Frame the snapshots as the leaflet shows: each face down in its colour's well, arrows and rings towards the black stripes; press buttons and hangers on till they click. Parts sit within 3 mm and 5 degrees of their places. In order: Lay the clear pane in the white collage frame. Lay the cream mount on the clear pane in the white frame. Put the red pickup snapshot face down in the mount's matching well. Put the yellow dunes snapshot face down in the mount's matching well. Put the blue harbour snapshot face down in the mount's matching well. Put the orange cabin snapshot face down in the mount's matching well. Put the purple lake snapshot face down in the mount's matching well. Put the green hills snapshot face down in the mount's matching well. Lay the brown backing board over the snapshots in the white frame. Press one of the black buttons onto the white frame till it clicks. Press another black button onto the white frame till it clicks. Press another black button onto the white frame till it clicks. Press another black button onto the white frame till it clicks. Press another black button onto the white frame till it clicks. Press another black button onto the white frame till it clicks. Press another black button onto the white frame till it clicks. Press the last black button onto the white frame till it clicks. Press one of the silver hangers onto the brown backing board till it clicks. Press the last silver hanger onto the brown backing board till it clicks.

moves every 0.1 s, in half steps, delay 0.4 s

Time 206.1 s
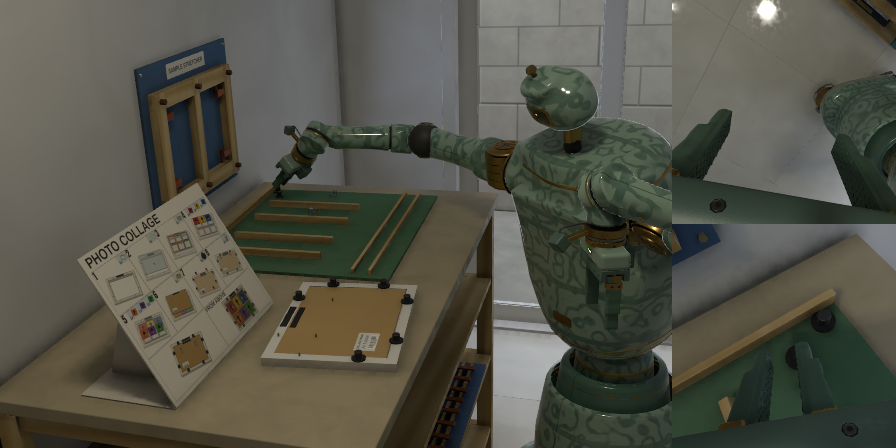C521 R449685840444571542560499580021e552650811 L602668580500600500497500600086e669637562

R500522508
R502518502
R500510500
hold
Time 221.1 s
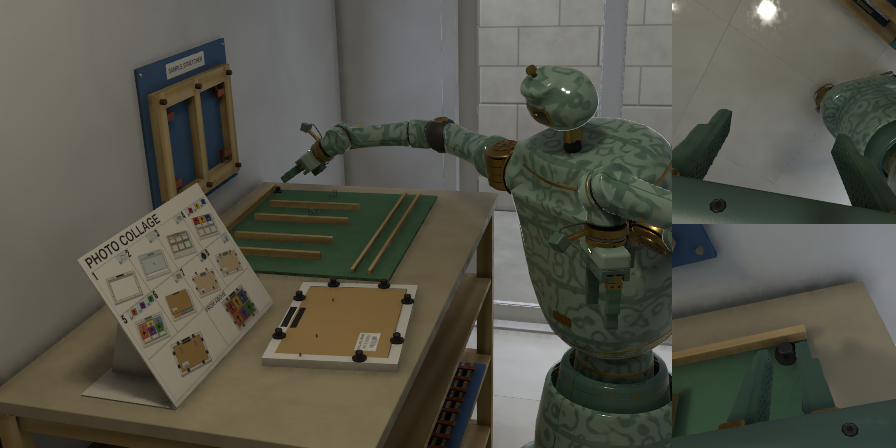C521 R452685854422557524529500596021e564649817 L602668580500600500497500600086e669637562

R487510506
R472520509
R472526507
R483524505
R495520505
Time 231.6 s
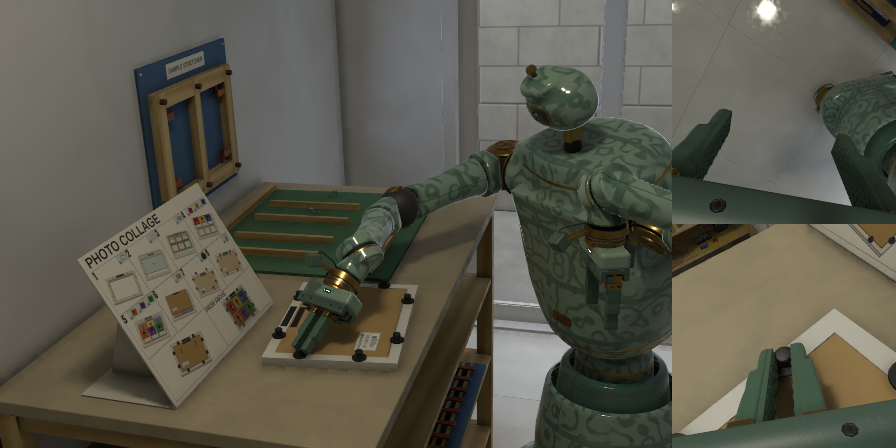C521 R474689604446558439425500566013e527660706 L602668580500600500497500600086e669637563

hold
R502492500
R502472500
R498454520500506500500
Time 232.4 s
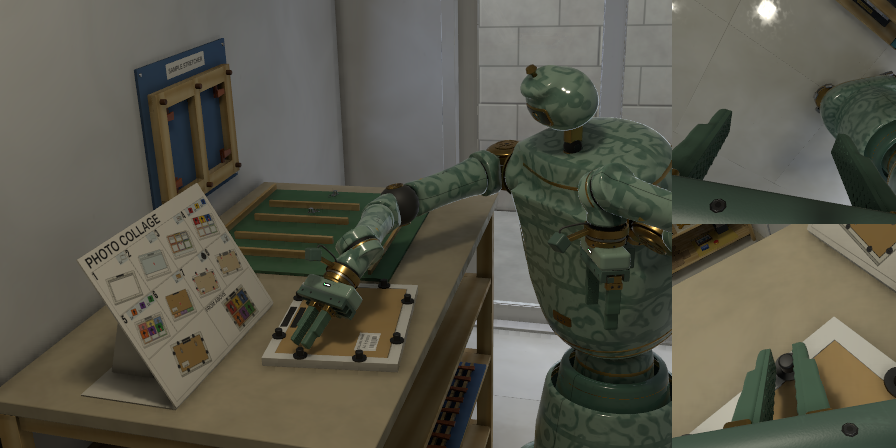C521 R474685604446558439425500566016e527658706 L602668580500600500497500600086e669637563

R495490644505544493500e486436585
R495494644506544491500e493450580
R495496644503544493500e500448575
R497496644503546493500e505450572
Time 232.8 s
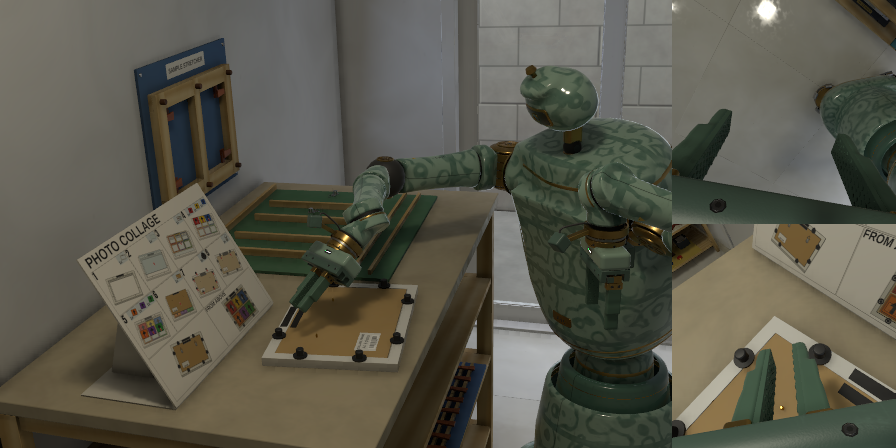C521 R473676625435560453442501582016e520646720 L602668580500600500497500600086e669637562

R499496646504546491500e507462571
R497498644504546491500e509474573
R499498644501546492500e512476574
R499498642501546492500
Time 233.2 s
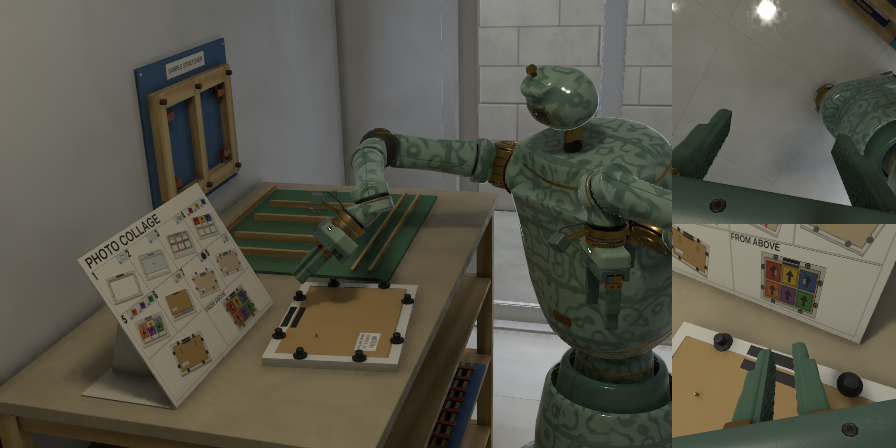C521 R471675655426564477471501596016e518634738 L602668580500600500497500600086e669637563

R501496643501544492500
R503498643500544492500
R501500643500546492500
R501500643499546494500
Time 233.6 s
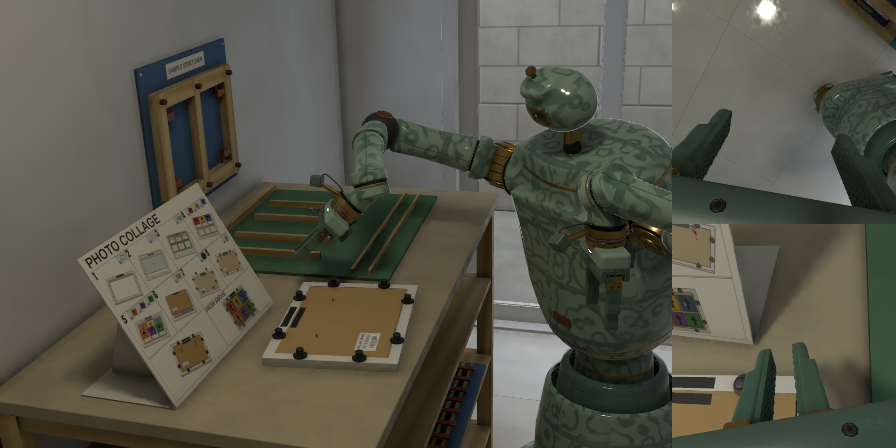C521 R471674685427568502503501600016e520628754 L602668580500600500496500600086e668637562

R503498643499546494500
R503498643497546493500
R503500643497546493500
R505500644497546493500
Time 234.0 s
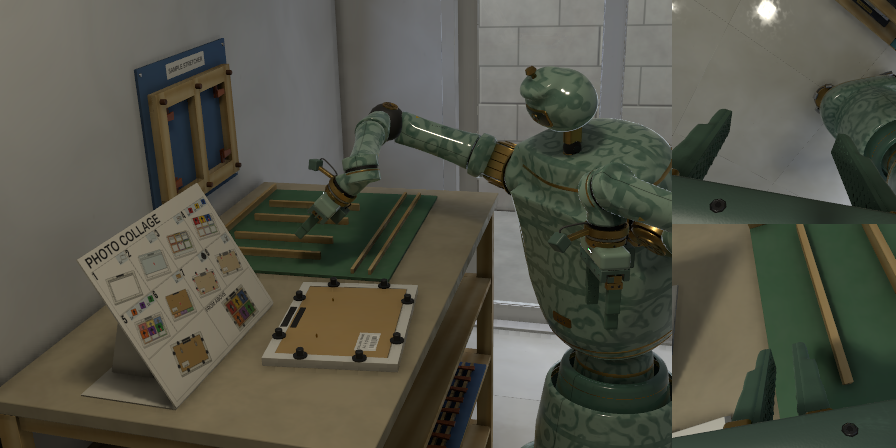C521 R471674715435572524535501594016e524626770 L602668580500600500497500600086e668637562

R506500642497546493500
R506502640497544495500
R506504640497544495500
R506504640497546495500
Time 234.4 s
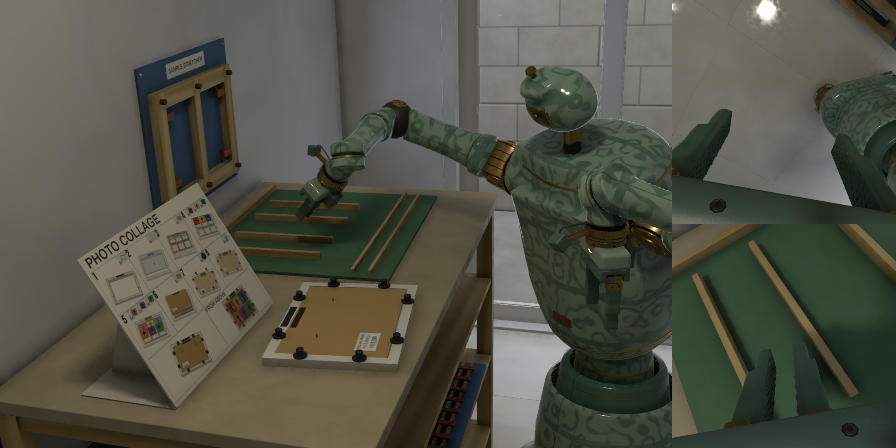C521 R471674745449576541563501578016e531629786 L602668580500600500497500600086e668637562

R504506639496546497500
R505514633496544497500
R507526622496540497500
R506534589498528500500
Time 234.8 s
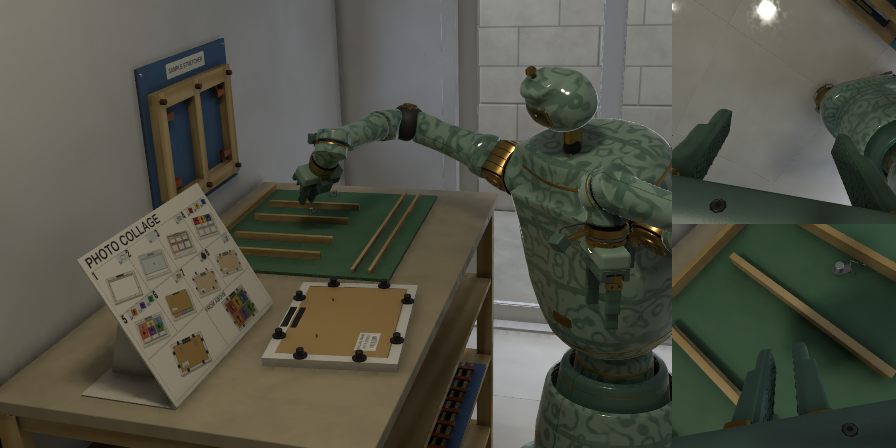C521 R472674774467579551584500554016e539634798 L602668580500600500497500600086e668637562

R502540545500514500500
R502532513
R502516502
hold
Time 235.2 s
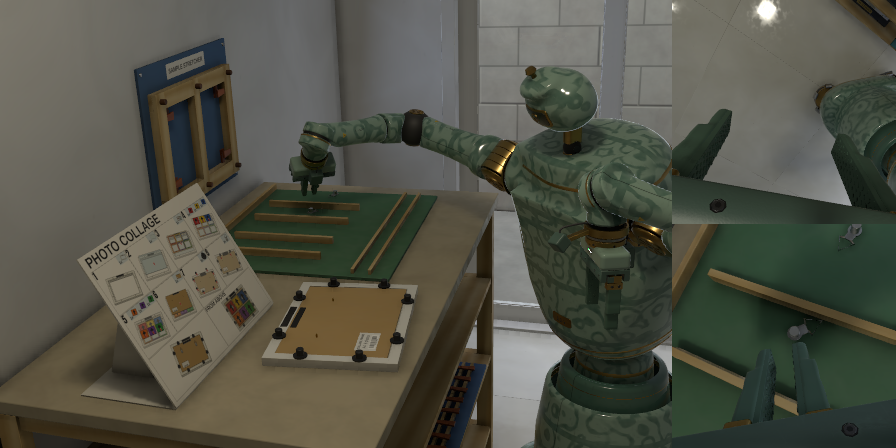C521 R473679801485582555596500526016e544640804 L602668580500600500497500600086e668637562

hold
R500498500
hold
hold
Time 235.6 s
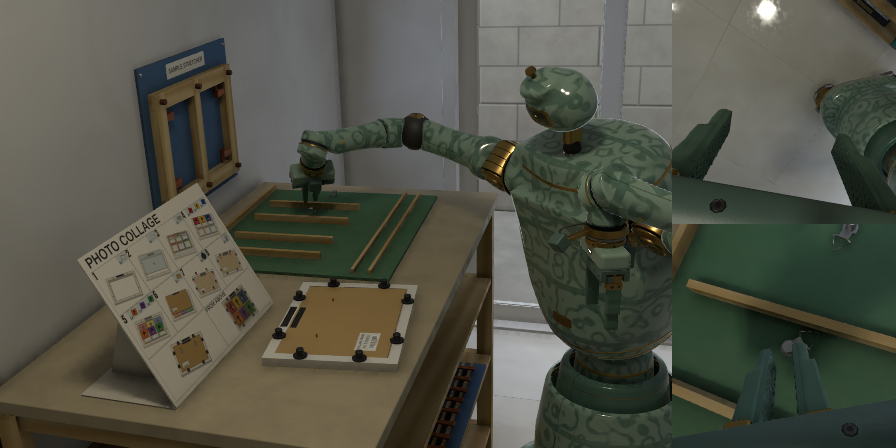C521 R473684804487582556597500523016e545642805 L602668580500600500497500600086e668637562

R502498498
hold
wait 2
R500512510500498500500
R498526520
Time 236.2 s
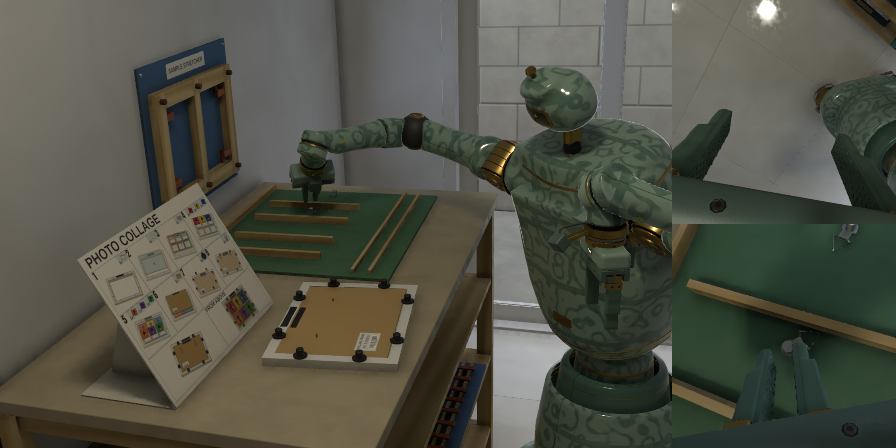C521 R473684804487582556597500523016e545642805 L602668580500600500497500600086e668637562

R500532522500498500500
R501528516
R501522506500498500500
R500516502
R500510500
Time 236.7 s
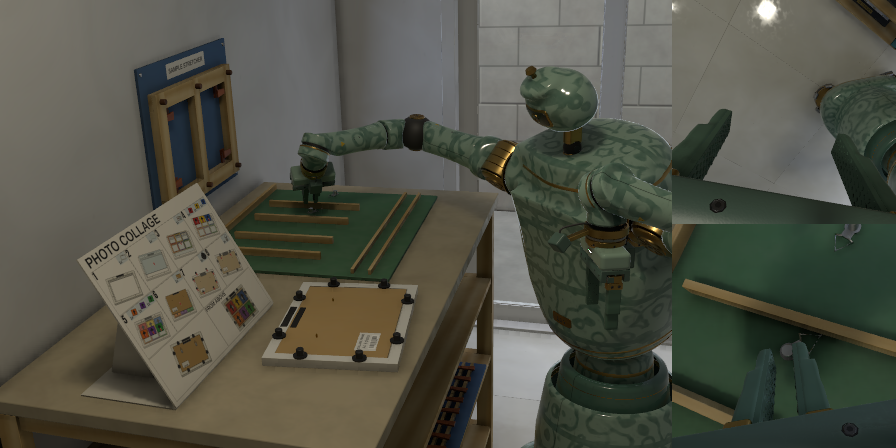C521 R472687805487582556597500524016e545644806 L602668580500600500497500600086e668637562

hold
hold
hold
hold
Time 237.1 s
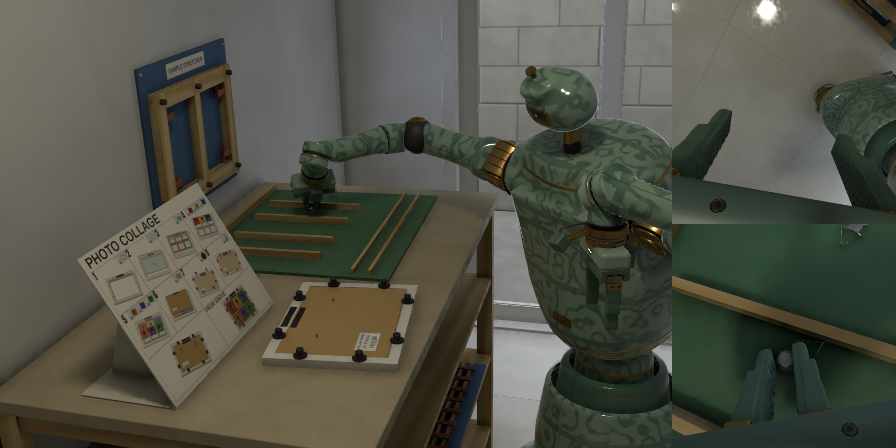C521 R472692807486582556597499525016e546645806 L602668580500600500497500600086e668637562

hold
hold
R502500502
hold
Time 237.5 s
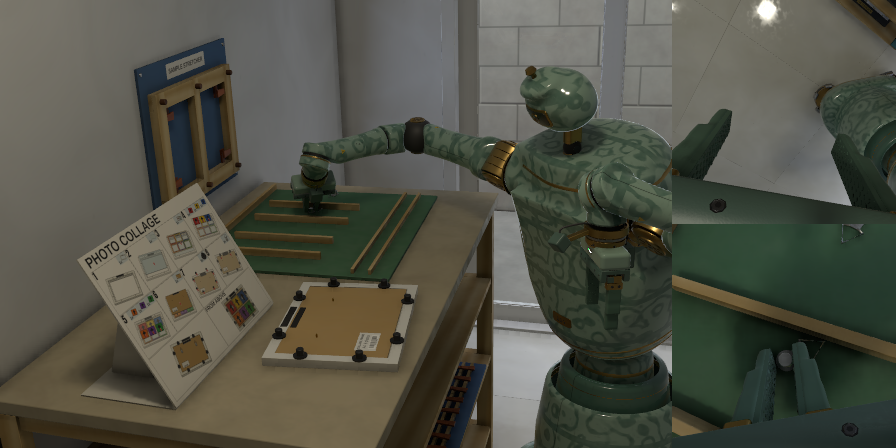C521 R472693807486582556597499525016e546646807 L602668580500600500497500600086e668637562

hold
R502500500500500500484
hold
R502500502
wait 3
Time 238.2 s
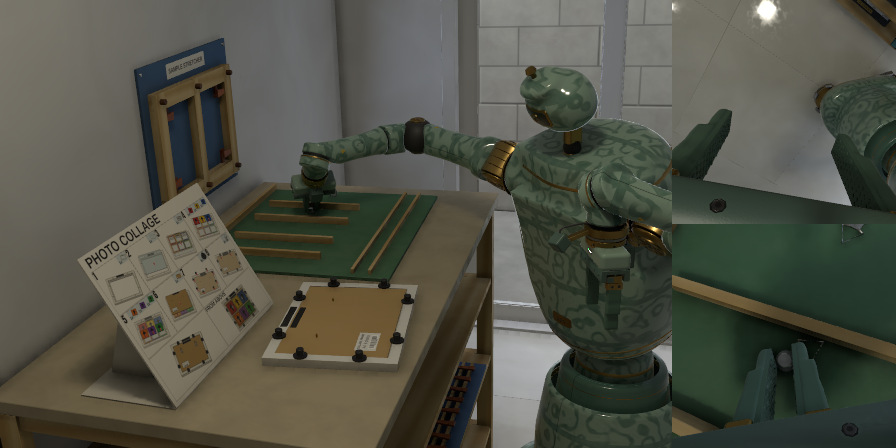C521 R472693807486582556597500525010e546646807 L602668580500600500497500600086e668637562

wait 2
R502490502
R502474502
R501454484500492500500
R501438451500480500500
R500442416500468500500
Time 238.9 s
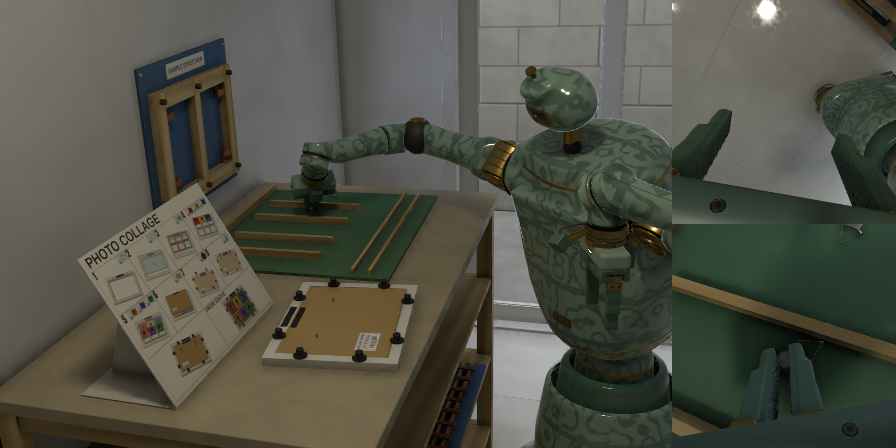C521 R472693807486582556597499525010e546646807 L602668580500600500497500600086e668637562

R499462388500458500500
R500480372498450500500
R501488364498446500500
R501492364498448500500
